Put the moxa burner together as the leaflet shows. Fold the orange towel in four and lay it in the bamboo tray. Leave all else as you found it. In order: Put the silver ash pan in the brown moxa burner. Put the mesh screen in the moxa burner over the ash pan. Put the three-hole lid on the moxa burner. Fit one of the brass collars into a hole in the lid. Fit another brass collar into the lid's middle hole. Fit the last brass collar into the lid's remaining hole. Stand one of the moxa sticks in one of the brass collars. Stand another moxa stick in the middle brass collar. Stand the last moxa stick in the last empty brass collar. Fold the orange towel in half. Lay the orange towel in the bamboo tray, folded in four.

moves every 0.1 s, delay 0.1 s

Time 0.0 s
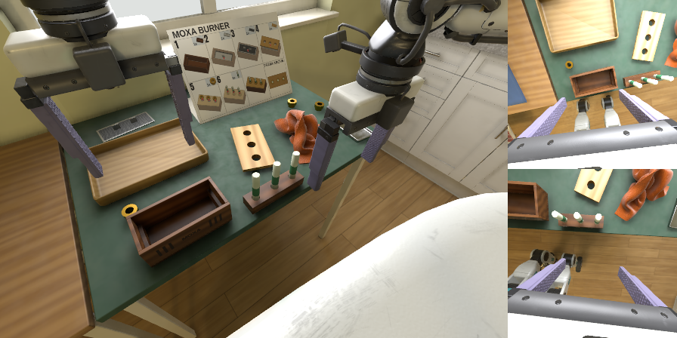C548 R541578321500600500586500550128e614514302 L457561313500600500586500550128e410510258 E470548

hold
L488499491
L470496477e470499477
L458496468e462492464
L455500466e462494460
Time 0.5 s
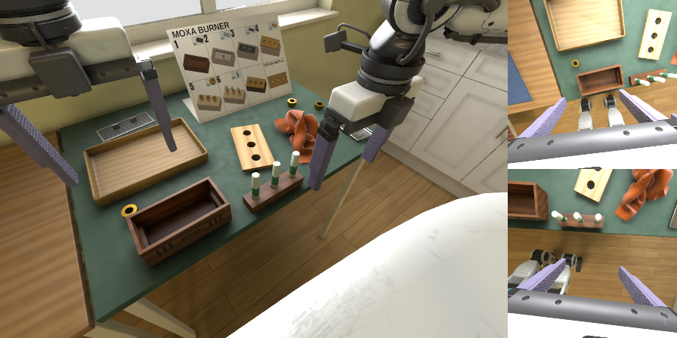C548 R541578321500600500586500550128e614514302 L451560309500600500586500550128e403510253 E470548

L456503466e465503461
L457505467e468508461
L456507467e471511459
L456507467e474512458
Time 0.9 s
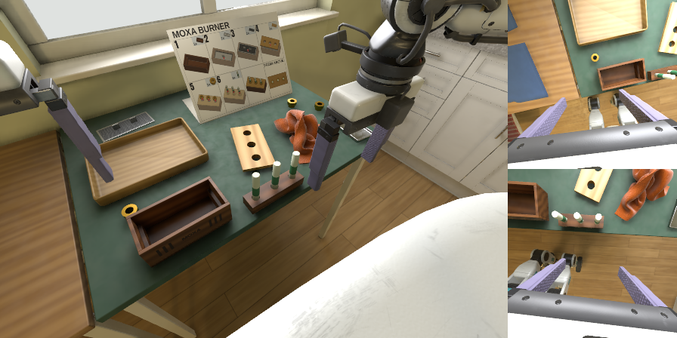C548 R541578321500600500586500550128e614514302 L429561292500600501586499550128e387510235 E470548

L456508467e478512457
L456508467
L457510467
L458512468
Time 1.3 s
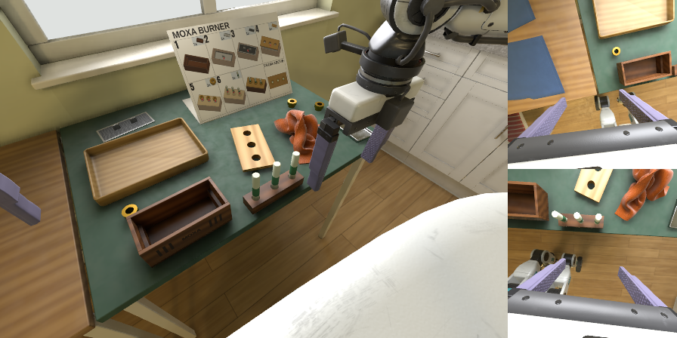C548 R541578321500600500586500550128e614514302 L412564279500600501586499550128e377516215 E470548

L461514471
L467513475
L479510484
L492504494
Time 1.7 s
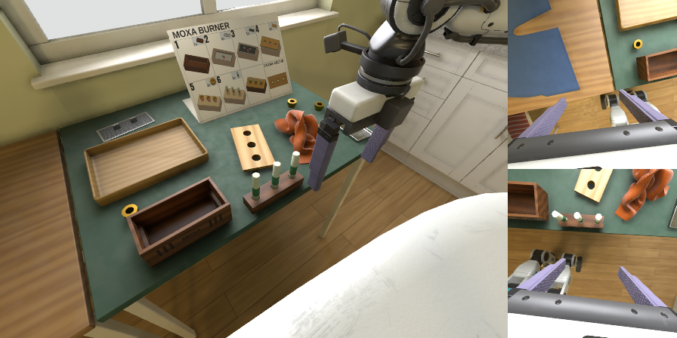C548 R541578321500600500586500550128e614514302 L394571265501600500586499550128e373523197 E470548

hold
L500500500
hold
hold
R501499503500502500500
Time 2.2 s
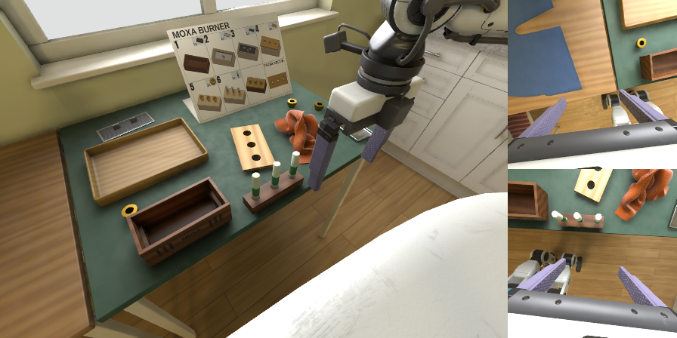C548 R541578321500600500586500550128e614514302 L393571264500600500586500550128e373524195 E470548

R503498507501505500500
R504496511502508500500
R506494515503510500500e502498496
R508493519503513500500e503497495
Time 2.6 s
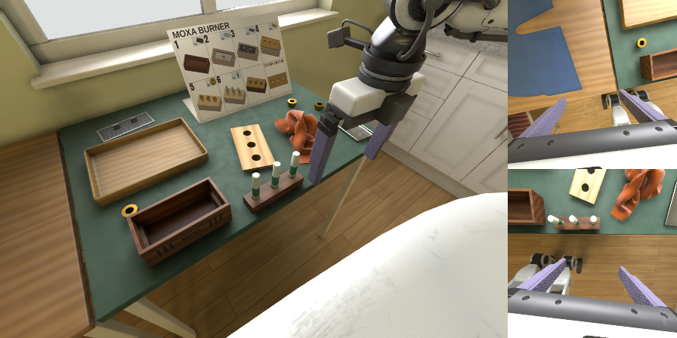C548 R542577324500600502590499544128e614514302 L393571264500600500586500550128e373524195 E470548

R511491522504517501500e504499494
R514490525505520501500e505499493
R517489528505522501500e504498493 L500500500
R521487530505524501500e505500493
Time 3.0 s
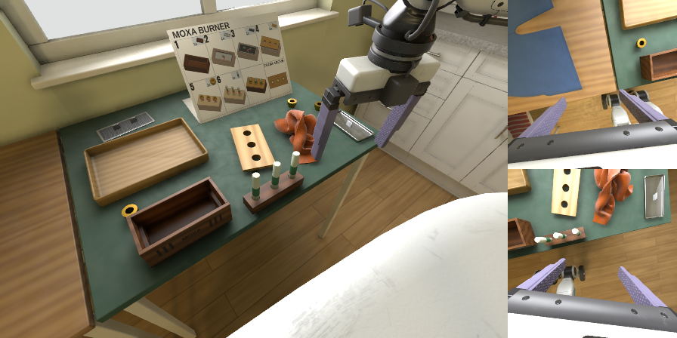C548 R547574334500600508598499521128e616514299 L393571264500600500586500550128e373524195 E470548

R525486531505527502500e505501492
R529485531505529502500e506501491
R534485531506531502500e506500490
R538485530506533503500e507502490
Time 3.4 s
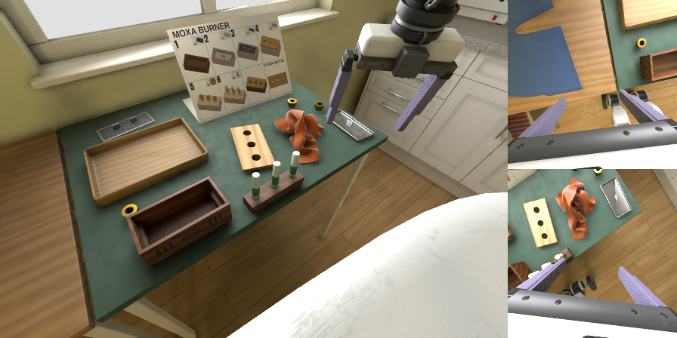C548 R558567347501599514598502480128e618514296 L393571264500600500586500550128e373524195 E470548

R542485528506534504500
R545487525505535504500
R548488522504537505500e506505490
R551490518504538505500e506508491
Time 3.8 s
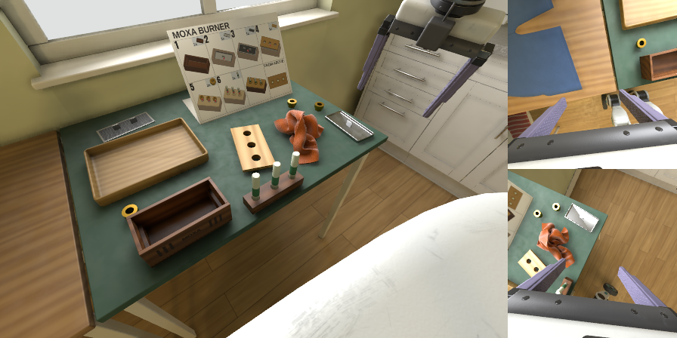C548 R576561359504598521574511434128e621516291 L393571264500600500586500550128e373524195 E470548

R553493514503538505500e506509492
R554495510503538506500e506509492
R553499505502537506500e506510491
R552502501501537506500e505510493
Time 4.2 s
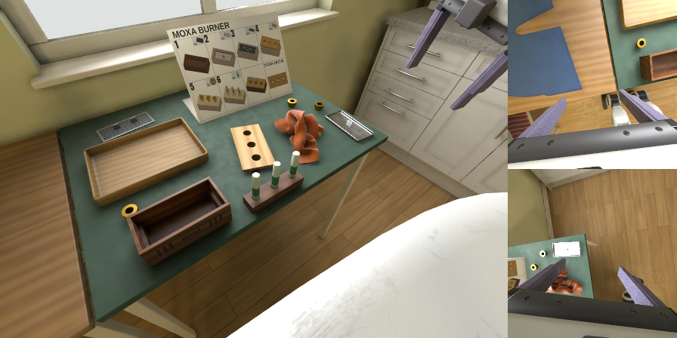C548 R599557366507597522524520405128e624519288 L393571264500600500586500550128e373524195 E470548

R550505498501537506500e504511496
R547508495500536505500e503510497
R544510492499534505500e503511496 Le500498498
R540512490498532506500e503511496
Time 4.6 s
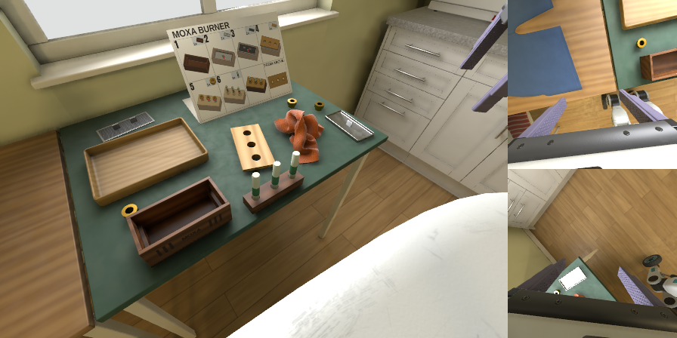C548 R618559366508598519474521406128e626524285 L393571264500600500586500550128e373524195 E470548

R536514489498531505500e502510498
R533515487497529504500e501510499
R528515486497526504500e502511499
R524514487497524504500e501509499
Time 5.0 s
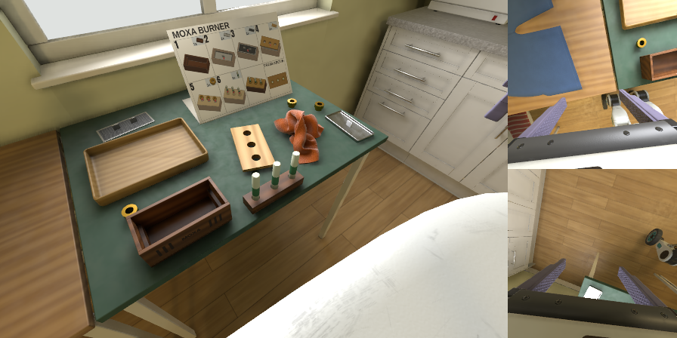C548 R637565360506599511427512433128e627528284 L393571264500600500586500550128e373523195 E470548

R521514488497522504500e501507501
R518514488497520503500e501508501
R514512490497517502500e500505500
R511510490497514502500e501504501
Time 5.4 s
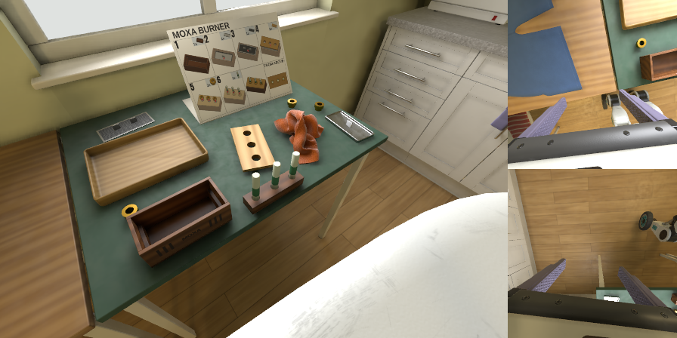C548 R647572355503600505408504462128e627533284 L393571264500600500586500550128e373523195 E470548

R509509491497512502500e501504501
R507507494498509501500e501503501
R504505496499506500500e501502501
R502503498499503500500e501501501
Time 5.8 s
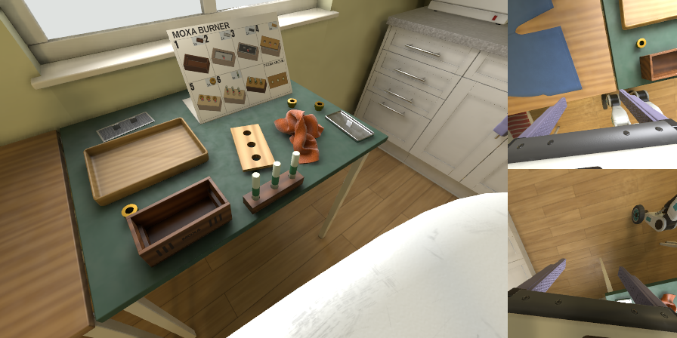C548 R651576351500600501402500480128e627534284 L393571264500600500586500550128e373523195 E470548

Re500500500
R500500500500500500500
hold
hold
hold
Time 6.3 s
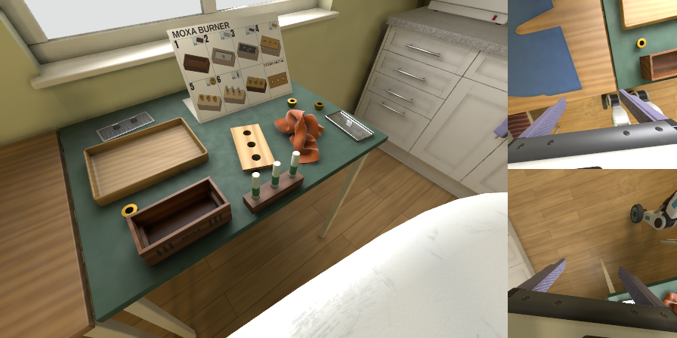C548 R652577350500600500402500483128e627534284 L393571264500600500586500550128e373523195 E470548

B504500508
B512500523
R498499502 L499501500 B521501540
R497499503 B528501554
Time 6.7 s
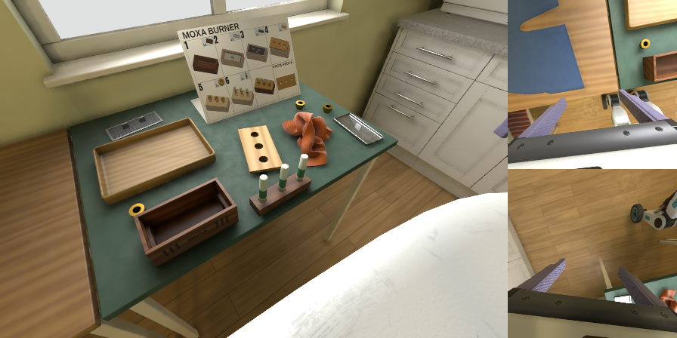C547 R652577351500600500402500482128e628534281 L393571264500600500586500550128e373523196 E470548

R498500502 B532502562
B533502565
L499500499 B532502562
B528501554
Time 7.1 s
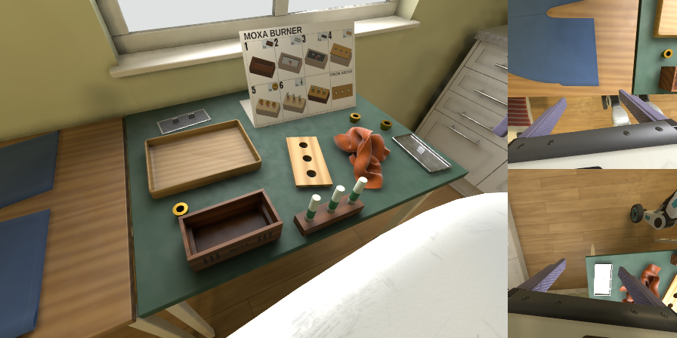C548 R651577351500600500402500482128e629534280 L393571264500600500586500550128e374523196 E470548

B521501541
L501499500 B512501525
R502499498 L502499500
R502499497 L502499500
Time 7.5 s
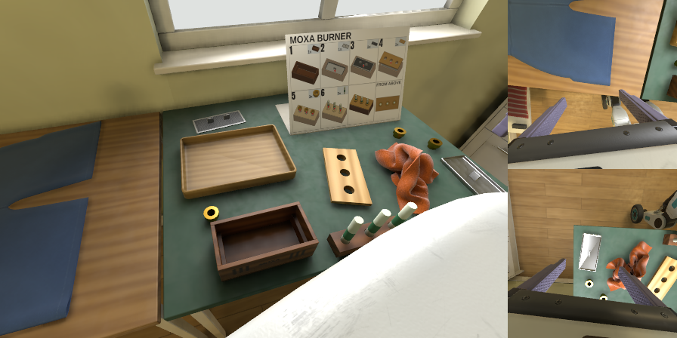C548 R651577351500600499402500482128e627534284 L393571264500600500586500550128e374523194 E470548

hold
hold
hold
R501517502500500500460
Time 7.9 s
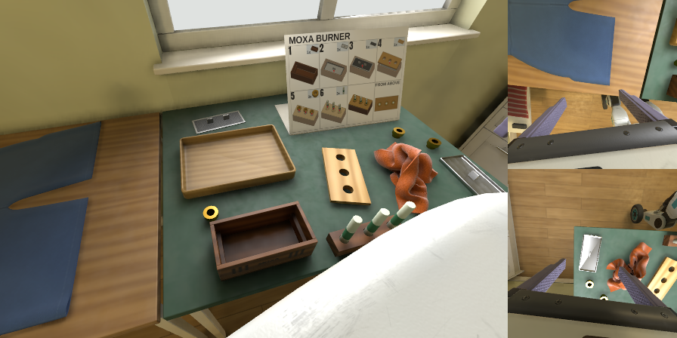C548 R652577350500600500402500482128e627534284 L393571264500600500586500550128e373523195 E470548

R502534503500500500460
R502540503500500500460
R501539504
R501542503501500500460
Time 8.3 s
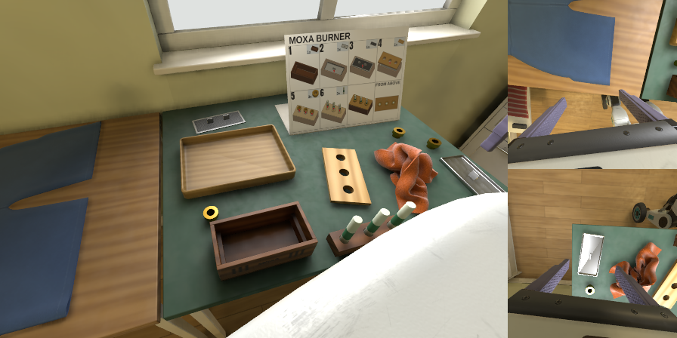C548 R652591352500600499402500482101e628535282 L393571264500600500586500550128e373523195 E470548

R501546500501500500460e501506497
R501542499500500501460e499507498
R500533500500500501477
R500518501
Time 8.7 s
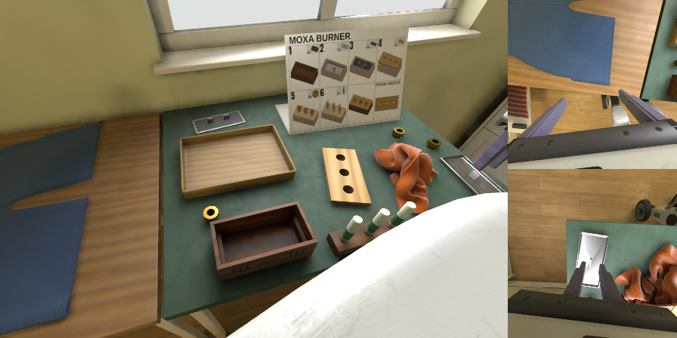C548 R652610352500600499402499482028e628537281 L393571264500600500586500550128e373523195 E470548

R500505500
hold
hold
hold
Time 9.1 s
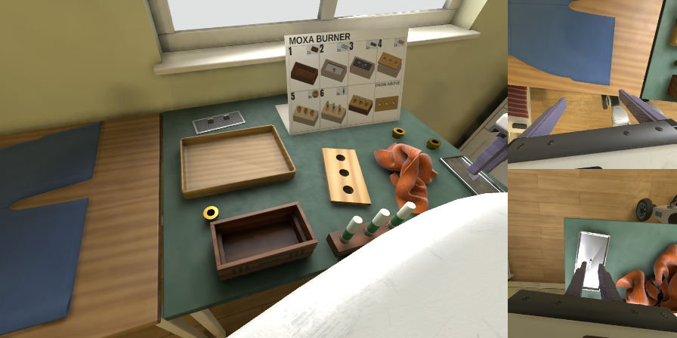C548 R652613352500600500402500482028e628537282 L393571264500600500586500550128e373523195 E470548

hold
R503506500
R505512501
R504515501
R501515501
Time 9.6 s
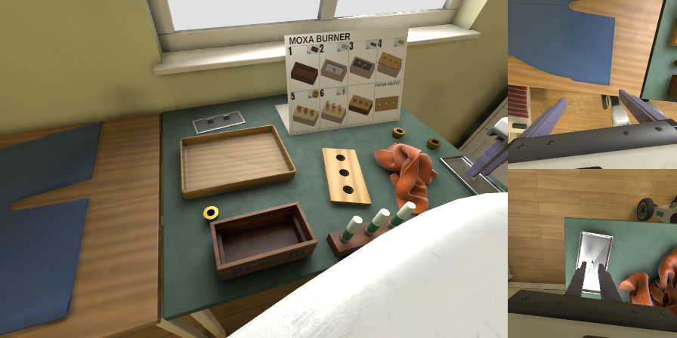C548 R654616352499600499402499482028e627537283 L393571264500600500586500550128e373523195 E470548

R500509500
R500503500501501499500
hold
R500500500500500500500
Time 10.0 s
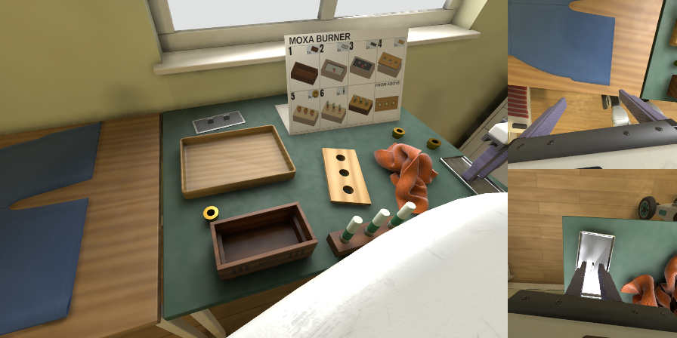C548 R654619352500600500401500483028e627537284 L393571264500600500586500550128e373523195 E470548

R500500500
hold
hold
hold
R500500500500500500472
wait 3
